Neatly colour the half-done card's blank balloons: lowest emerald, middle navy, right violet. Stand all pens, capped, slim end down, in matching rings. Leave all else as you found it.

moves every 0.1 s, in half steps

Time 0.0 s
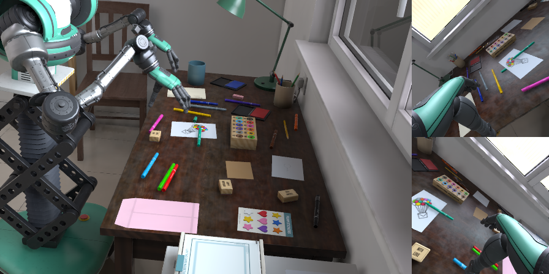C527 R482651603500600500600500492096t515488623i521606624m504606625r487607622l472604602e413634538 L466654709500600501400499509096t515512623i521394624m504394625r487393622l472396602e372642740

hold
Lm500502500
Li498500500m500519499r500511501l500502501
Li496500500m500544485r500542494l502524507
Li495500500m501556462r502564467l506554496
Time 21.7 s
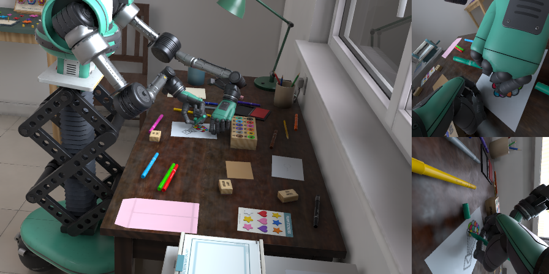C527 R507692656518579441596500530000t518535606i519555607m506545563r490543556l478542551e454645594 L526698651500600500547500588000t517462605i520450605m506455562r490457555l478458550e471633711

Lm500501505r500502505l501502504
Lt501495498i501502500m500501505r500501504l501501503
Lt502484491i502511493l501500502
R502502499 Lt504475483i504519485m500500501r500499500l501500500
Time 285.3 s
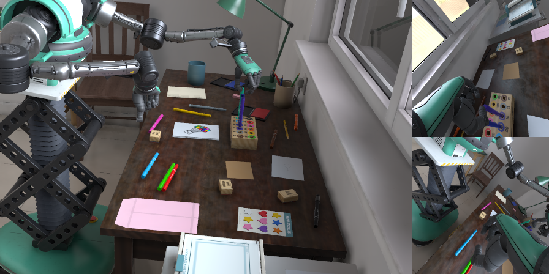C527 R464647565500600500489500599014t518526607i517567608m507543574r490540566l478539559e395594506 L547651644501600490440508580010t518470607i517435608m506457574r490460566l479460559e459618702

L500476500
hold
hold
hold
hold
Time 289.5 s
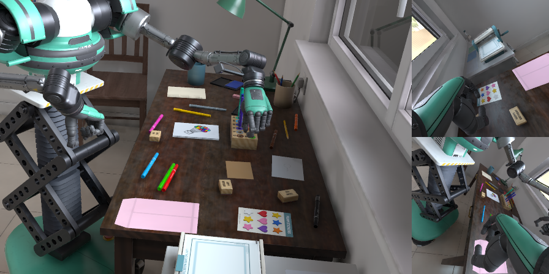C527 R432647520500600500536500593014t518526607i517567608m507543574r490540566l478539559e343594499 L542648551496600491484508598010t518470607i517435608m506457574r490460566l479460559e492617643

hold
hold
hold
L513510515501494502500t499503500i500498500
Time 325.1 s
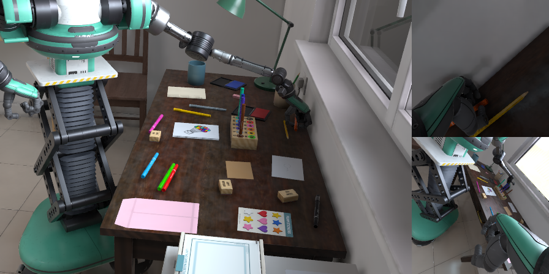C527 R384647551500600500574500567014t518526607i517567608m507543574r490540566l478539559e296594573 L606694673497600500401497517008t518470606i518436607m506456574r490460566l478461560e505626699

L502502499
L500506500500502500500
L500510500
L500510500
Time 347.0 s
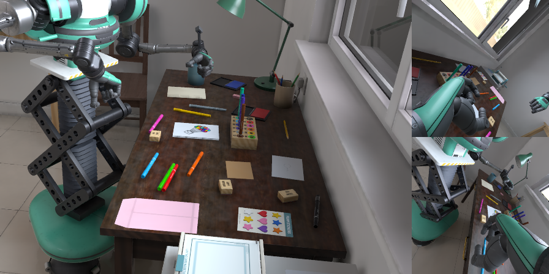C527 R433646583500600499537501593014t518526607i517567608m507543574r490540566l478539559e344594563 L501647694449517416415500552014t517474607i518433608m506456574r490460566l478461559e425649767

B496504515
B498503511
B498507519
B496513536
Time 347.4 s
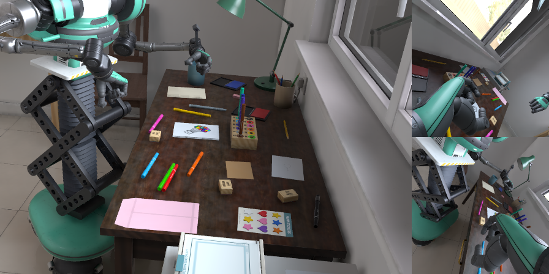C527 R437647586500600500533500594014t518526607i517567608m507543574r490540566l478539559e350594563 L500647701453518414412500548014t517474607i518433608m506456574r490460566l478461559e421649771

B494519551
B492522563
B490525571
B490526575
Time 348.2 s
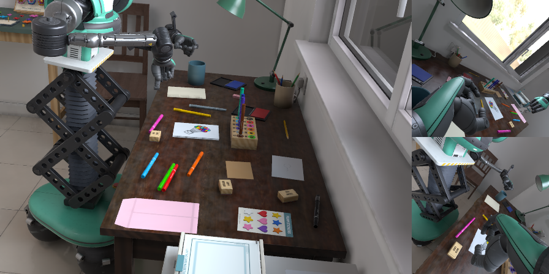C527 R472647633500600499494501600014t518526607i517567608m507543574r490540566l478539559e397594576 L487647763489517402401500511014t517474607i518433608m506456574r490460566l478461559e388649796

B495514540
B497508524
hold
hold
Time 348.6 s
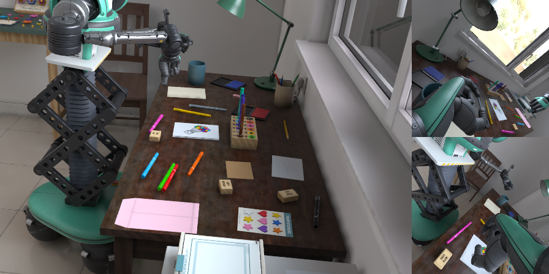C527 R475647641500600499488501599014t518526607i517567608m507543574r490540566l478539559e407594581 L482647772495517402400500505014t517474607i518433608m506456574r490460566l478461559e380649799

hold
hold
hold
R509504499496506501500
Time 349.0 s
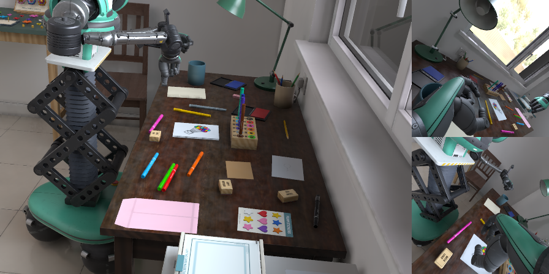C527 R475647641500600500489500599014t518526607i517567608m507543574r490540566l478539559e407594581 L483647771495518402400500505014t517474607i518433608m506456574r490460566l478461559e381649799

R523512494491514501500
R539520489487526499500
R551524486486532498500
R554524483486536498500
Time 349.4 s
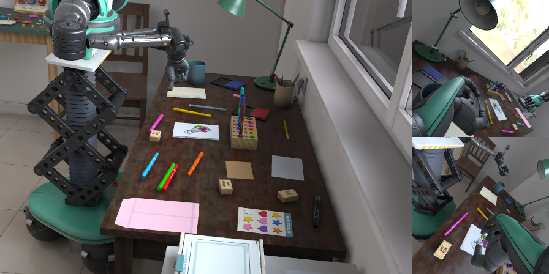C527 R484651638499600491507509599014t518526607i517567608m507543574r490540566l478539559e410596582 L483647771495518402400500505014t517474607i518433608m506456574r490460566l478461559e381649799

R556522482486538498500
R556520479490540497500
R555518478492540496500
R551518476494540495500
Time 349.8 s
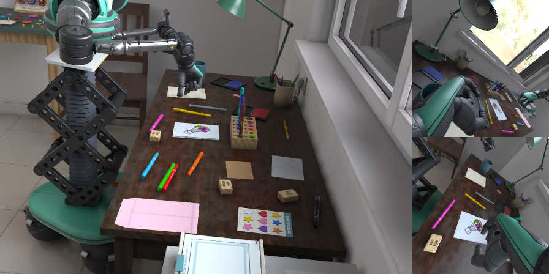C527 R495655634497599484534516593014t518526607i517567608m507543574r490540566l478539559e414600583 L483647771495518402400500505014t517474607i518433608m506456574r490460566l478461559e381649799

R550518477495538493500
R549518475497538495500
R546516475499540496500
R542516473499540496500
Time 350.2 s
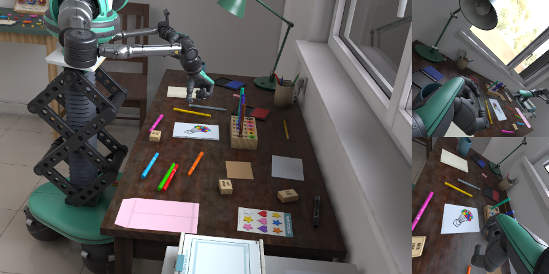C527 R505659629495599484559516579014t518526607i517567608m507543574r490540566l478539559e417602584 L483647771495518402400500505014t517474607i518433608m506456574r490460566l478461559e381649799

R539518472501540494500
R536518472501540494500
R532518470501540494500
R528518467503540493500
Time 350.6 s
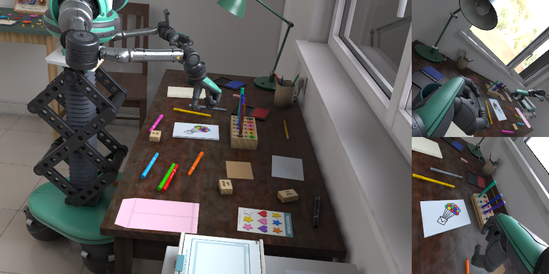C527 R511662623494599486577513562014t518526607i517567608m507543574r490540566l478539559e418604585 L483647771495518402400500505014t517474607i518433608m506456574r490460566l478461559e381649799

R526520467503540493500
R523522467504538495500
R518524467504538495500
R513526466504540495500
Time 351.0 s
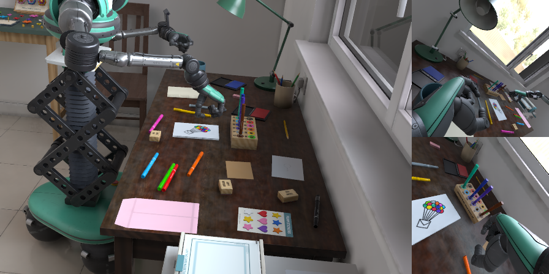C527 R517667616494599491593508536014t518526607i517567608m507543574r490540566l478539559e418605585 L483647771495518402400500505014t517474607i518433608m506456574r490460566l478461559e381649799

R507528465504540495500
R503528466504540495500
R497530465504540495500
R493532466504540495500
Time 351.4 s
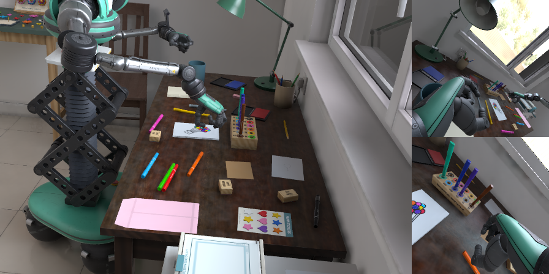C527 R517674609496600496600505508014t518526607i517567608m507543574r490540566l478539559e416606585 L483647771495518402400500505014t517474607i518433608m506456574r490460566l478461559e381649799

R488534467504538495500
R482534468503538493500
R475536469503538493500
R473536473504536495500
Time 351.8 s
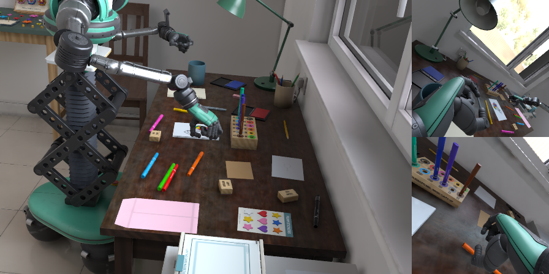C527 R513681603499600499598501482014t518526607i517567608m507543574r490540566l478539559e412606584 L483647771495518402400500505014t517474607i518433608m506456574r490460566l478461559e381649799

R475534476502530496500
R485528486e497498500
R494524495500506500500
R500514500
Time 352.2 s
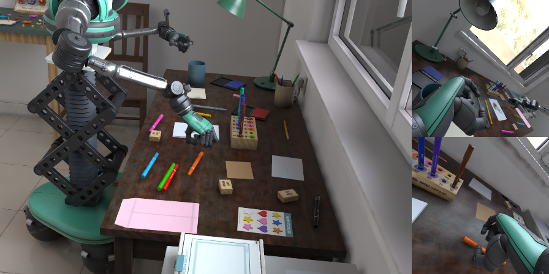C527 R511687600500600500596500471014t518526607i517567608m507543574r490540566l478539559e411605584 L483647771495518402400500505014t517474607i518433608m506456574r490460566l478461559e381649799

hold
hold
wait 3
R502498499
hold
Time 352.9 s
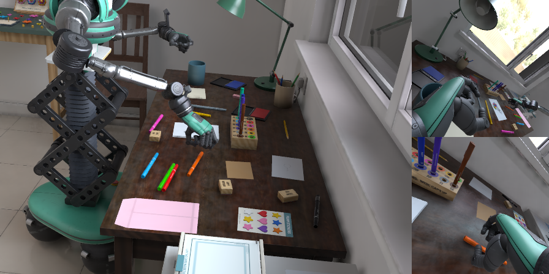C527 R511687600500600500596500471014t518526607i517567608m507543574r490540566l478539559e411606584 L483647771495518402400500505014t517474607i518433608m506456574r490460566l478461559e381649799

hold
hold
R502508506
R505518514500498500500
R506528515
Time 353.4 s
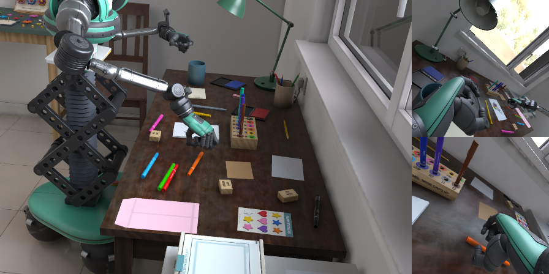C527 R511689602500600500596500472014t518526607i517567608m507543574r490540566l478539559e412607584 L483647771495518402400500505014t517474607i518433608m506456574r490460566l478461559e381649799

R508532514
R504532509
R502528506500498500500
R501522502
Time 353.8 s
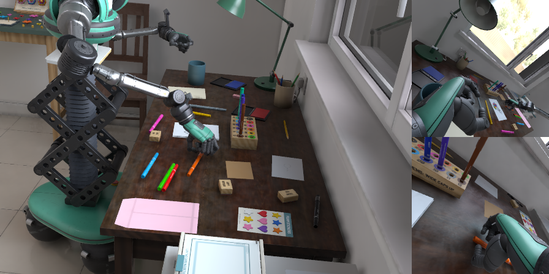C527 R512695604500600500596500473014t518526607i517567608m507543574r490540566l478539559e414611586 L483647771495518402400500505014t517474607i518433608m506456574r490460566l478461559e381649799

R500516500
hold
R500502500
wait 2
R500500500
R500502500
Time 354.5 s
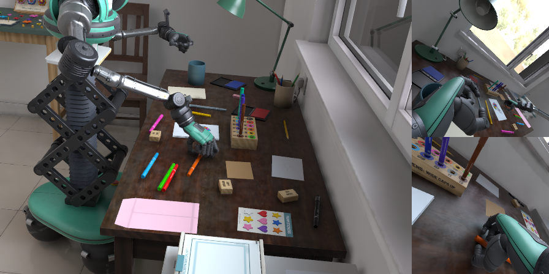C527 R512697603500600500596500473014t518526607i517567608m507543574r490540566l478539559e414612587 L483647771495518402400500505014t517474607i518433608m506456574r490460566l478461559e381649799

hold
R500502500
R500502500
R500504500
hold
Ri500501500
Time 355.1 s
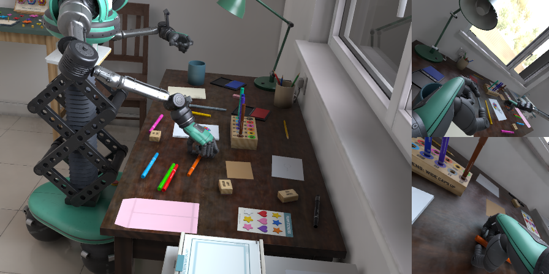C527 R512698603500600500596500473014t518526606i517567607m507543574r490540566l478539559e415613587 L483647771495518402400500505014t517474607i518433608m506456574r490460566l478461559e381649799

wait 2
Ri500501501
R500500500t500503500i500498501
Rt500505500i500496501
R500500500
Ri501495500
Rt500502500i501495500
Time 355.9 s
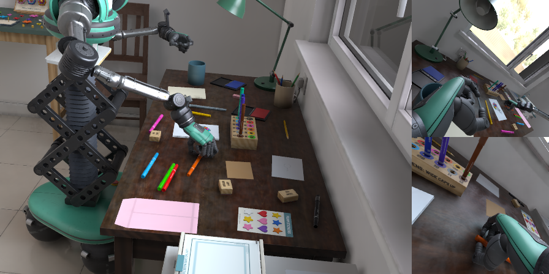C527 R512698603500600500596500473008t518530607i518564608m507543574r490540566l478539559e415613587 L483647771495518402400500505014t517474607i518433608m506456574r490460566l478461559e381649799

Ri501495500
Rt500502500i500495500
Rt500503500i500495500
Rt500500499i499500500
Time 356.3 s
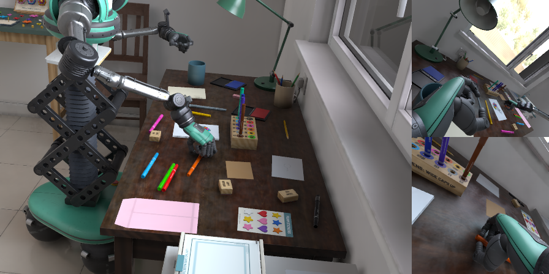C527 R512698603500600500596500473003t517533607i518558608m507543574r490540566l478539559e415613587 L483647771495518402400500505014t517474607i518433608m506456574r490460566l478461559e381649799

Rt500499499i500501500m500500499
Rr500500499l501500499
Rt500501500i500499500m500500498
Rt500501500
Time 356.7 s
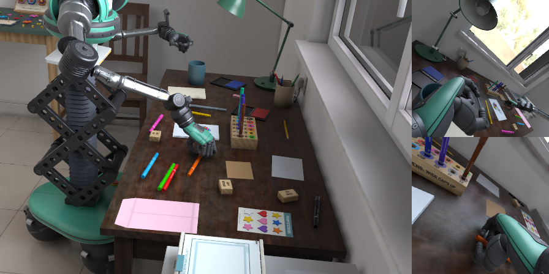C527 R512698603500600500596500473004t517532606i518558607m507544573r490540565l479539559e415613587 L483647771495518402400500505014t517474607i518433608m506456574r490460566l478461559e381649799

Rr500500499
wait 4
R498502501
hold
hold
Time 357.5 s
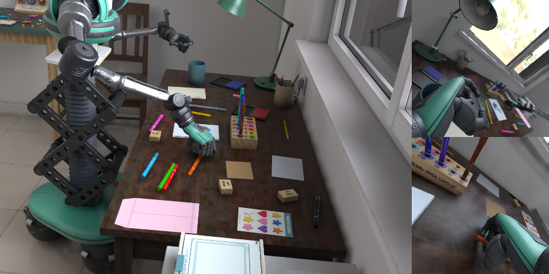C527 R512698604500600500596500473003t517532606i518558608m507544572r490540564l479539558e415613587 L483647771495518402400500505014t517474607i518433608m506456574r490460566l478461559e381649799

hold
R499480498496500501500
R497458495490500503500
R497432490485500503500
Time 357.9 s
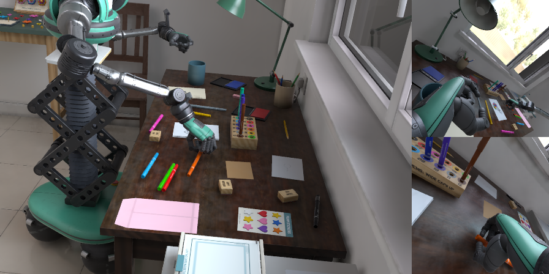C527 R512692603499600495596500473004t517532606i518558608m507544572r490540564l479539558e414611586 L483647771495518402400500505014t517474607i518433608m506456574r490460566l478461559e381649799

R494422482483500504500
R493418473482500506500
R490420465482500506500
R488424462482500506500
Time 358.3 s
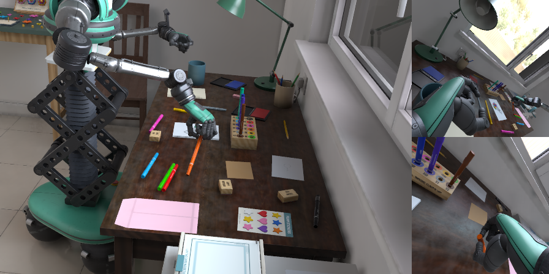C527 R510678598496599485596499473004t517532606i518558608m507544572r490540564l479539558e411604584 L483647771495518402400500505014t517474607i518433608m506456574r490460566l478461559e381649799

R487426465482500506500
R492420479483500507500
R498418494483500507500
R500430500485500506500
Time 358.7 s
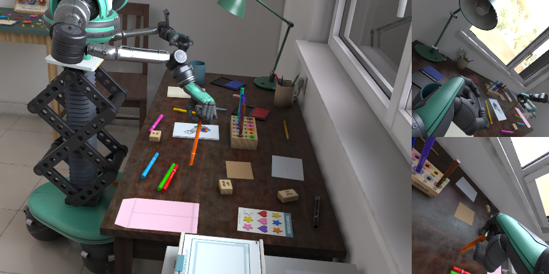C527 R509662592493596473596500473004t517532606i518558608m507544572r490540564l479539558e409599582 L483647771495518402400500505014t517474607i518433608m506456574r490460566l478461559e381649799

R501450502488500504500
R500472500
hold
hold
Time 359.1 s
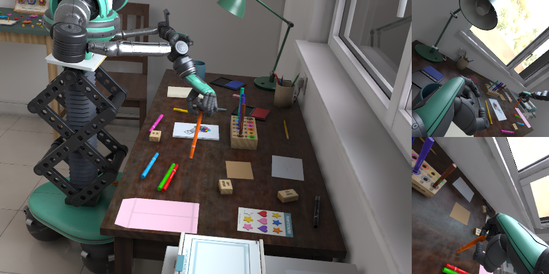C527 R509655592491594467596500473004t517532606i518558608m507544572r490540564l479539558e410598582 L483647771495518402400500505014t517474607i518433608m506456574r490460566l478461559e381649799

hold
hold
hold
hold
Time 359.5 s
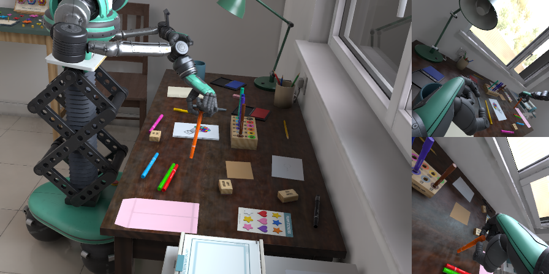C527 R509655592491594467596500473004t517532606i518558608m507544572r490540564l479539558e410598582 L483647771495518402400500505014t517474607i518433608m506456574r490460566l478461559e381649799

hold
hold
R500486500t500501500i500498499
R500470500t501504498i501495497m500500499r500500499l500501499
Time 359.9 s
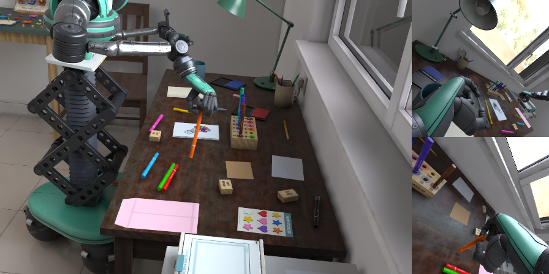C527 R509653592491594467596500473003t517533606i518558608m507544572r490540564l479539558e410598582 L483647771495518402400500505014t517474607i518433608m506456574r490460566l478461559e381649799

R501444502505496504500t501507497i502493496m500500497r500500497l500501498
R503426505511492509500t501509495i502492495l501500497
R510408507518486512500t500508496m500500497r500500497l501501498
R517404513522482514500t501509496i501491495m500500497r500500497l501501498
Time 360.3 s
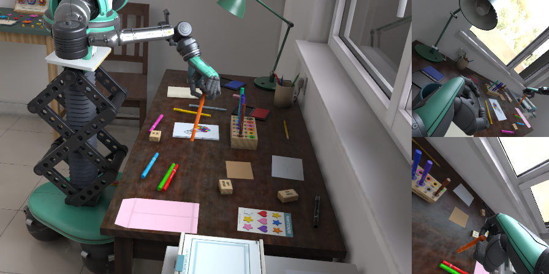C527 R510638593488596475598508480002t518534606i519557607m507544569r490540561l479540555e411596582 L483647771495518402400500505014t517474607i518433608m506456574r490460566l478461559e381649799

R528404522523478515500m500500497l500500498
R537408530524476513500m500500497r500501497l500500498e569508517
R546416541524474510500e578502523
R552424549522474507500m500500497r500501498l500501498e586502532
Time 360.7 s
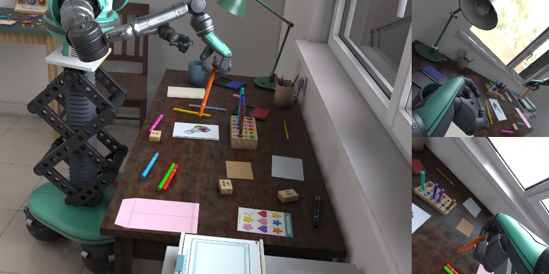C527 R518620601482598489598518500002t518534606i519557607m507544566r490541558l479540553e423597585 L483647771495518402400500505014t517474607i518433608m506456574r490460566l478461559e381649799

R561438557521472505500e591502541
R565452564520472500500m500501498r500501498
R570466568518472497500
R573478571515472494500m500501499l500501499
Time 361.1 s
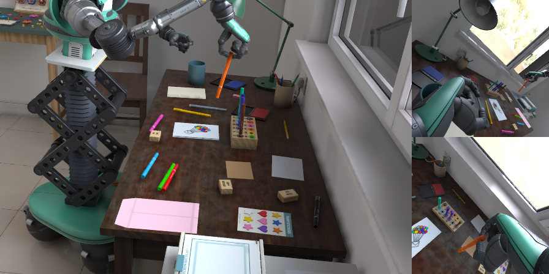C527 R531611614483599498596517522002t518534606i519557607m507544563r490542556l478541552e441597595 L483647771495518402400500505014t517474607i518433608m506456574r490460566l478461559e381649799

R574490573514472492500
R574500573512474489500
R571512572510476486500
R569520569507476483500
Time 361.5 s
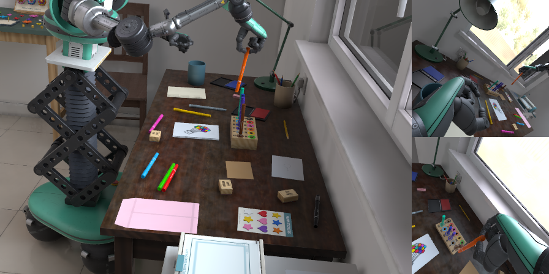C527 R544611628489599503592509538002t518534606i519557607m507545563r490542556l478542551e453597606 L483647771495518402400500505014t517474607i518433608m506456574r490460566l478461559e381649799

R563530563506480481500
R556532554505484479500
R542532541502488482500
R530524528501490484500
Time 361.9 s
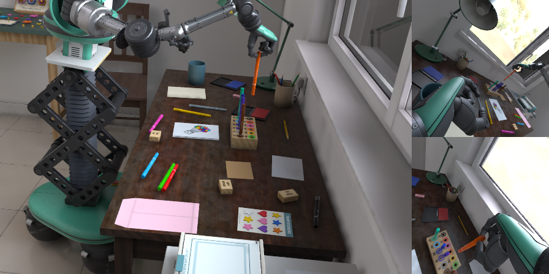C527 R556617640500600506587497550002t518534606i519557607m507545563r490542556l478542551e459600613 L483647771495518402400500505014t517474607i518433608m506456574r490460566l478461559e381649799

R515516514
hold
hold
hold
hold
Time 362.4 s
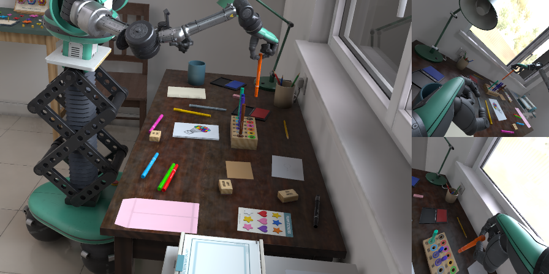C527 R558619642504600506585493552002t518534606i519557607m507545563r490542556l478542551e459601614 L483647771495518402400500505014t517474607i518433608m506456574r490460566l478461559e381649799

R498520501
R498544504
R497566507
R499574506e487530492
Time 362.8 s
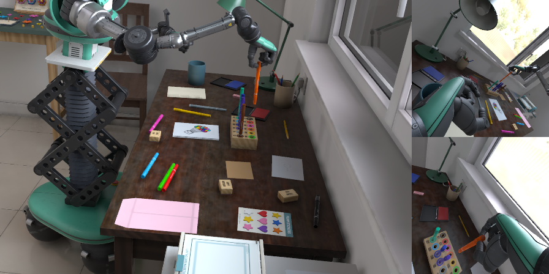C527 R558626642504600506585493552002t518534606i519557607m507545563r490542556l478542551e457605613 L483647771495518402400500505014t517474607i518433608m506456574r490460566l478461559e381649799

R499580506
R498580501
R498570501
R500560500
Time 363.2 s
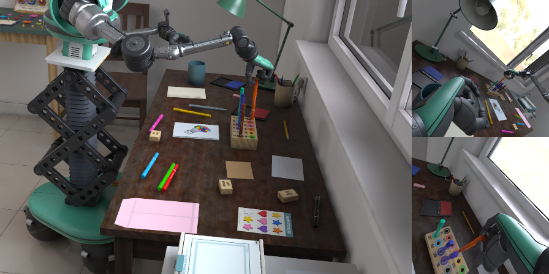C527 R558644643504600506585493552002t518534606i519557607m507545563r490542556l478542551e455611613 L483647771495518402400500505014t517474607i518433608m506456574r490460566l478461559e381649799

R500544500
R500532500
R500516500
hold
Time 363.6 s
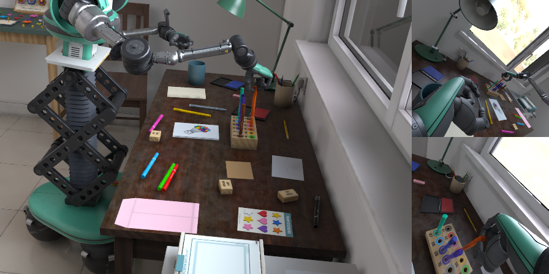C527 R558650643504600506585493552002t518534606i519557607m507545563r490542556l478542551e454614613 L483647771495518402400500505014t517474607i518433608m506456574r490460566l478461559e381649799

hold
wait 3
R500496500
hold
hold
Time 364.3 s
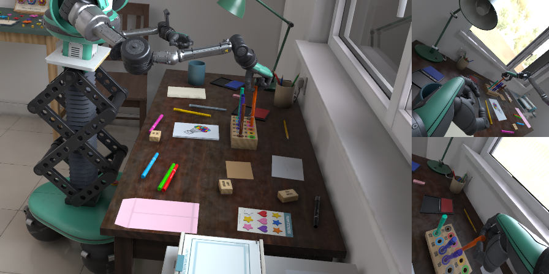C527 R558649643504600506585493552002t518534606i519557607m507545563r490542556l478542551e454614613 L483647771495518402400500505014t517474607i518433608m506456574r490460566l478461559e381649799

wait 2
R500504500
R501508502
R501510502
R501510502
